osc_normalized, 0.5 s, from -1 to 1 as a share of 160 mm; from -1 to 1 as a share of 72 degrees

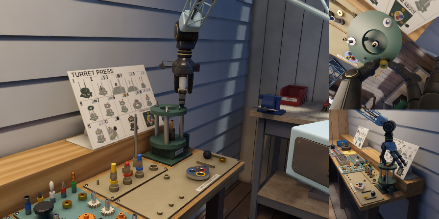R 908 -39 242, 2 1 -100, 83 -56 1, 22, tips 0 -24 177, 30 126 155, 0 21 179, -30 126 156. Camera -99 604 488, 85 -47 -24, -48 -88 2

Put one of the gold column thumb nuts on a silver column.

[-0.012, 0.002, 0.002, 0.002, 0.000, -0.614, 0.91, 0.000, 0.000, 0.000, 0.000, 0.000, 0.000, 0.000, 0.000, 0.000, 0.000, 0.000, 0.000]
